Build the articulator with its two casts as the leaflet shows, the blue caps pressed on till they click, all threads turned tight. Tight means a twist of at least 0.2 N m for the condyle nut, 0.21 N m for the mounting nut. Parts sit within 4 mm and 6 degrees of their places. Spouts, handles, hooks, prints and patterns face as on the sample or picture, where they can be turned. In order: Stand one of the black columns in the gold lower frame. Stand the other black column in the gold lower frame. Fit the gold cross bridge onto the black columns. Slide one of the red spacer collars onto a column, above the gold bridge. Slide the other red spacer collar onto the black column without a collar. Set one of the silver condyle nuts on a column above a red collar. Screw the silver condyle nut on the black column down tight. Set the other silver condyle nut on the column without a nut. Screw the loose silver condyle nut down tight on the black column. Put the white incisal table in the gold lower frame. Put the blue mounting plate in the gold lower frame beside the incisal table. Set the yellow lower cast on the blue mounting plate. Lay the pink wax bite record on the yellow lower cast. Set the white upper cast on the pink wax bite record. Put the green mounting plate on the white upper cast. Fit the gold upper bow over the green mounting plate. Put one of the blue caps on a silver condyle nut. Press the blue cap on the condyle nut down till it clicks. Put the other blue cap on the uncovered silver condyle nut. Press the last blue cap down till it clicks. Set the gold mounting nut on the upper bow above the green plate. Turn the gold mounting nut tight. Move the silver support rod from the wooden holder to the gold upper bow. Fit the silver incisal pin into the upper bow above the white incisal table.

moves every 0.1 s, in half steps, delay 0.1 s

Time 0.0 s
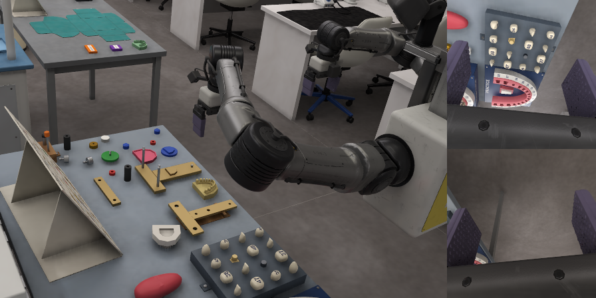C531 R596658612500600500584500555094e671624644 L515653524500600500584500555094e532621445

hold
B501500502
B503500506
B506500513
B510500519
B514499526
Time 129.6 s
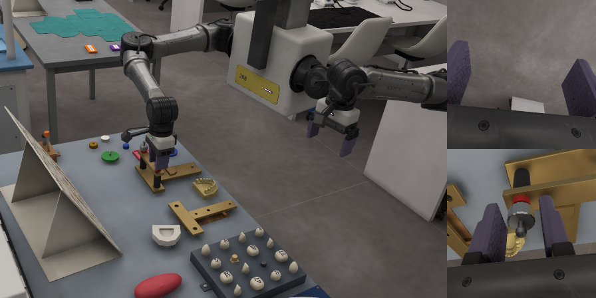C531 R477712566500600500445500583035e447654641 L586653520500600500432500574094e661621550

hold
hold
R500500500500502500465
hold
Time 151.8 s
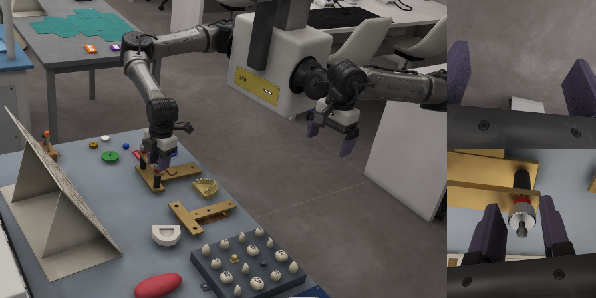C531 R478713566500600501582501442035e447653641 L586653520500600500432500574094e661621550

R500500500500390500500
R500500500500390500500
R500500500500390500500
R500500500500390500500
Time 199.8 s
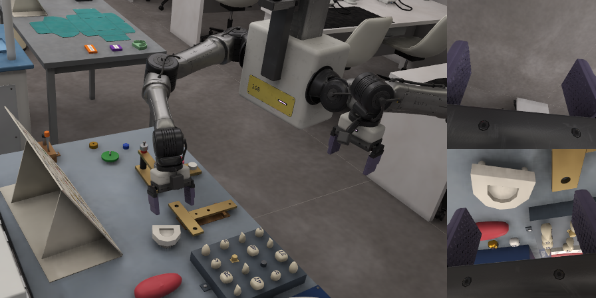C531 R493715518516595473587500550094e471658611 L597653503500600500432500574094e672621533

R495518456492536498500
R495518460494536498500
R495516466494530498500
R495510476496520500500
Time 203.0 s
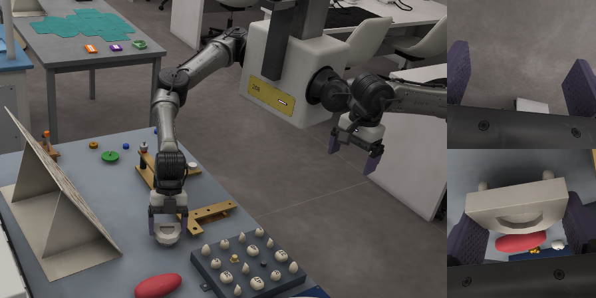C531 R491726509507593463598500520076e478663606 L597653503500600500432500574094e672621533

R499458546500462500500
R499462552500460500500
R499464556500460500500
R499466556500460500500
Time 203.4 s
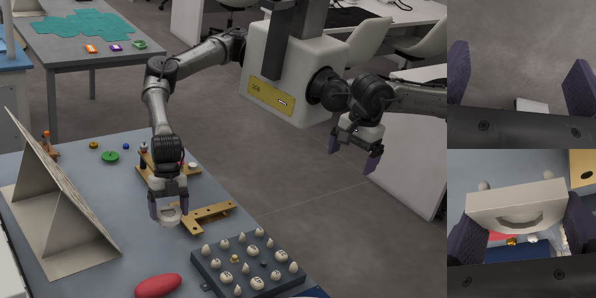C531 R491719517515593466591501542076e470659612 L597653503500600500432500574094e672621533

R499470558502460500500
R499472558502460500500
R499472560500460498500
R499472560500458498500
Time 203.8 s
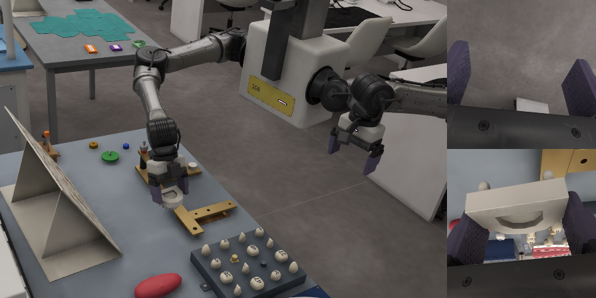C531 R491712529524593472575501566076e461656621 L597653503500600500432500574094e672621533

R497474562500458500500
R497476562500460500500
R497478562502460500500
R497478562502460500500
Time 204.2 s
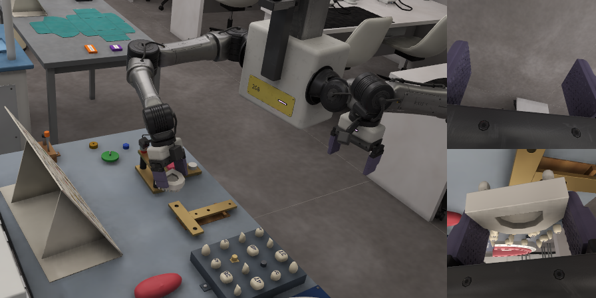C531 R491707542531593479553501585076e454655630 L597653503500600500432500574094e672621533

R497480562500460500500
R498482564500460500500
R498484564500460500500
R498486564502460500500
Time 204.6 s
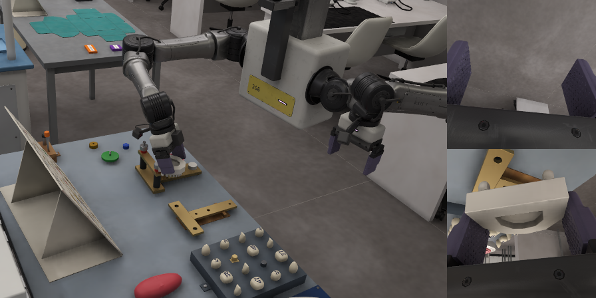C531 R490703555536593489527501596076e449654638 L597653503500600500432500574094e672621533

R498488566502460500500e481492536
R498490566500460500500e483488538
R496494566500460500500
R496500566502460500500
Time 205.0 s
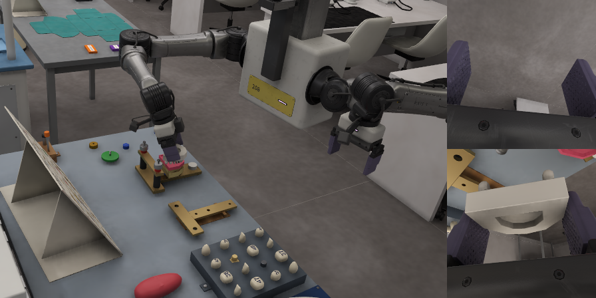C531 R490700568537593500499501600076e445652645 L597653503500600500432500574094e672621533

R496508566502460500500
R495518562500460500500
R497532554500460500500
R497540542502462500500
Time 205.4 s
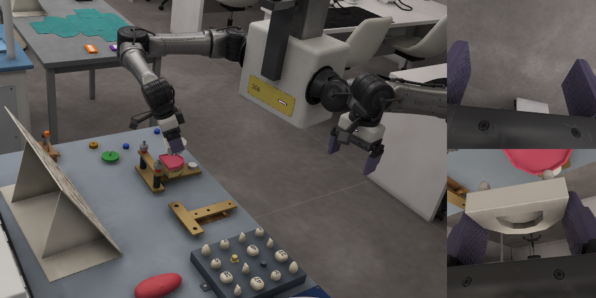C531 R489702582535593510470501595076e442653653 L597653503500600500432500574094e672621533

R499540526502468500500
R498532512500478500500
R498518502500488500500
hold
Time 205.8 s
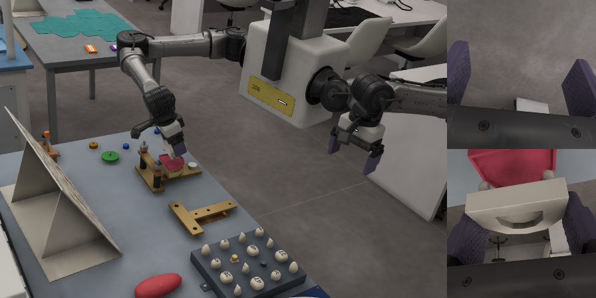C531 R488709588532593519449500586076e442657654 L597653503500600500432500574094e672621533

hold
hold
R500510500
R500520500
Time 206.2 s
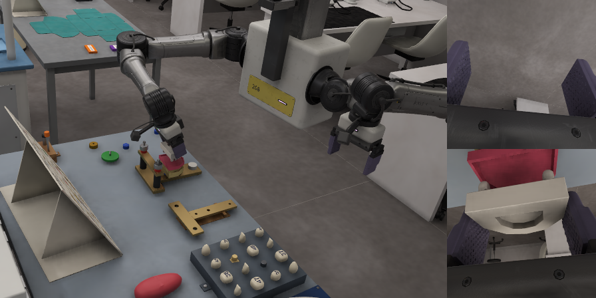C531 R488710588532593520448500585076e442658654 L597653503500600500432500574094e672621533

R500526500
R500522500
hold
hold
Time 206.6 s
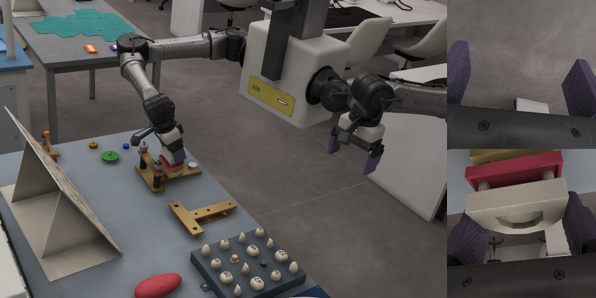C531 R488715588532593520448500585076e442660654 L597653503500600500432500574094e672621533

R500502500
hold
R500502500500500500512
hold
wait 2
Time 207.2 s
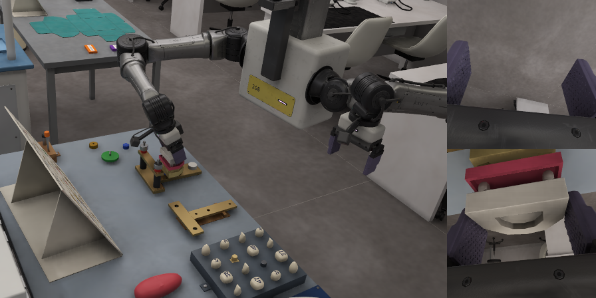C531 R488715588532593520448500585084e442661654 L597653503500600500432500574094e672621533

R500496500500500500490
R500478500
R496456500498500502500
R476438507496500506500e492456516
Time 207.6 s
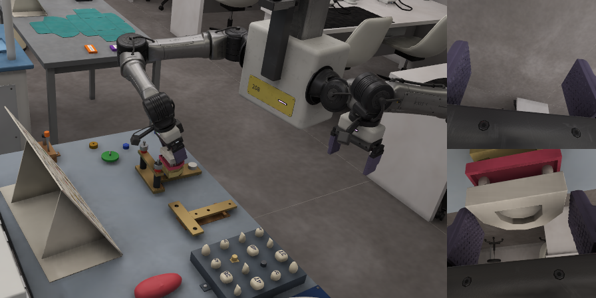C531 R488713588532593520448500585082e442660654 L597653503500600500432500574094e672621533

R454434515492500510500
R429448526492498512500
R411470534492498514500
R403490536492500514500
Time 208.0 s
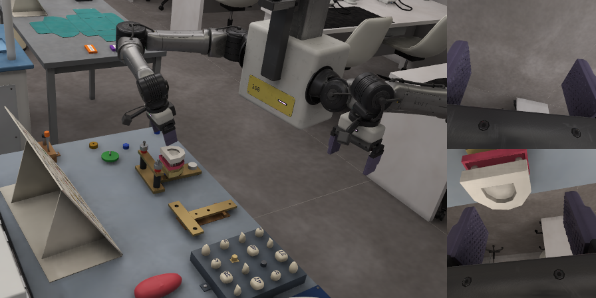C531 R477701592525596515447500585078e440652660 L597653503500600500432500574094e672621533

R401504536490500514500
R403520534490498514500e492500564
R407532534490498514500e495502554
R411546530492500514500
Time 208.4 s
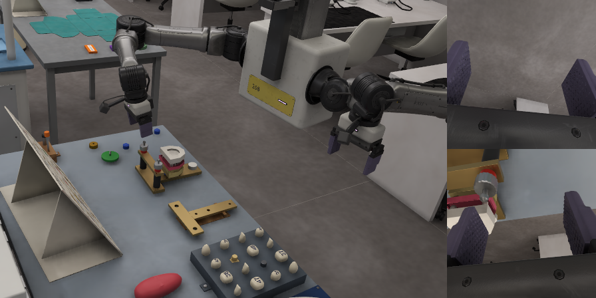C531 R457703599515598509446501584078e437651674 L597653503500600500432500574094e672621533

R419558528492500516500
R435570524490500516500
R450578517490498514500
R470572511492498510500
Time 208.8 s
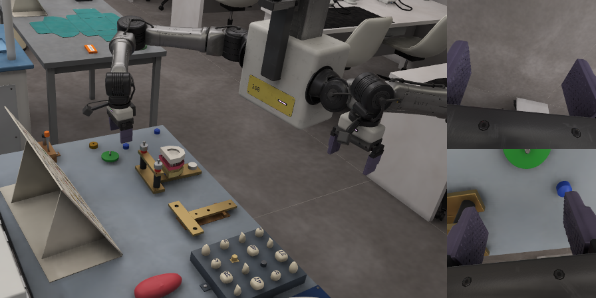C531 R441718605504600502446501584078e437656685 L597653503500600500432500574094e672621533

R484552504496500508500
R496528500
R500510498498500502500
hold
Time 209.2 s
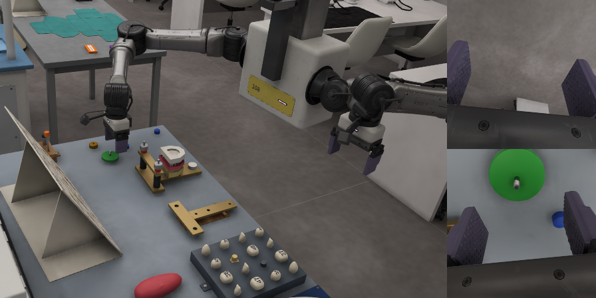C531 R439725606500600500446500584078e437659685 L597653503500600500432500574094e672621533

hold
R486520490
R474542483
R478550485
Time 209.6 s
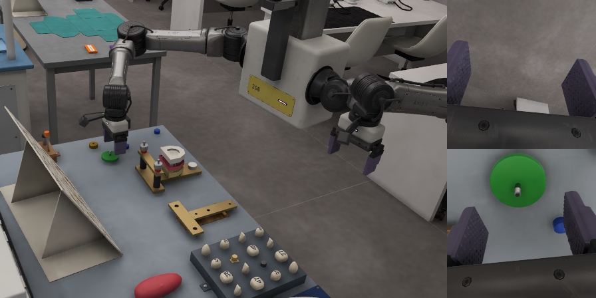C531 R437728605500600500446500584078e437660685 L597653503500600500432500574094e672621533

R488542492
R496526498
hold
hold
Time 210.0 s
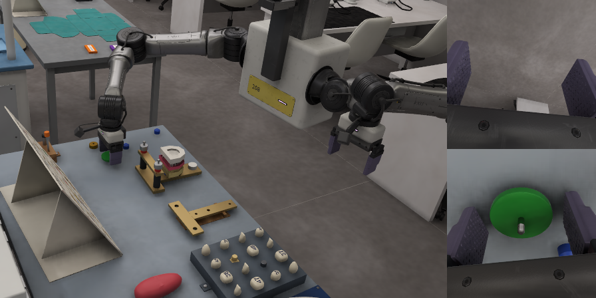C531 R434735603500600499446501584078e438665681 L597653503500600500432500574094e672621533

R500500500500500500460
R500500500500500500460
R500500500500500500460
hold
R500500500500500500460
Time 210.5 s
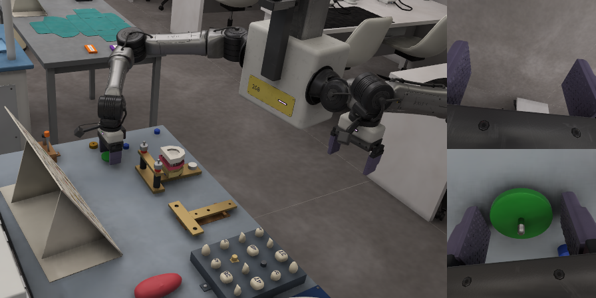C531 R434735603500600499446501584068e438665681 L597653503500600500432500574094e672621533

R500500500500500500460
R500500500500500500490
R500500500500500500490
R500500500500500500490
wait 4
R504470500 L484506508496508504500
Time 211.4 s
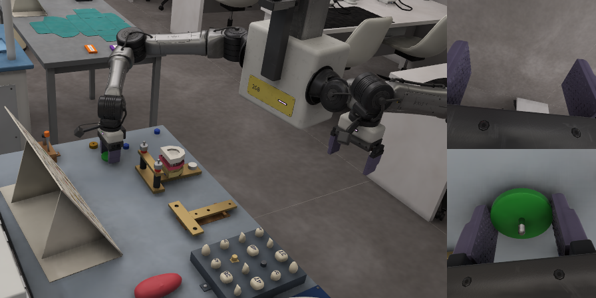C531 R434735603500600499446501584056e438665681 L597653503500600500432500574094e672621533

R512438498 L468514519492518508500
R528412491500502500500e496456500 L453520529490526512500
R546404487e496450496 L443524535490530516500
R562402481 L439526537490532518500
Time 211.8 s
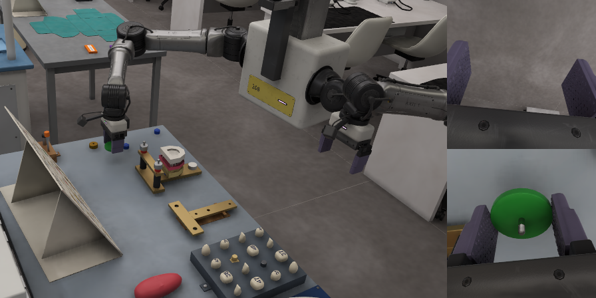C531 R438722602500600499446501584056e437660682 L590656508493600495443500582094e671623531

R572406480 L439526537490532518500
R575408478500502500500 L439522537490532518500
R577414476 L439524539492532520500
R579416476 L439526539494532520500
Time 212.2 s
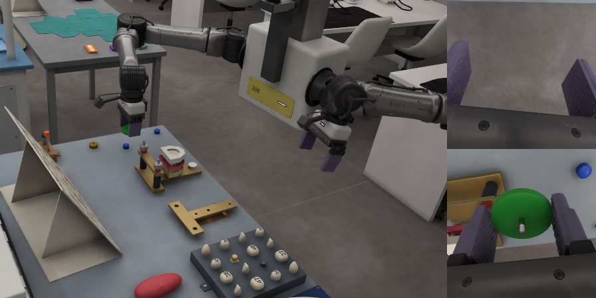C531 R453702598499600499447500585056e437650679 L577661515479597491463500593094e668624529

R581418476500502498500 L439526539494532520500
R583420476 L437524540494532520500
R583422476 L437522540497532522500
R585422474500502500500e517446444 L437524542499534522500
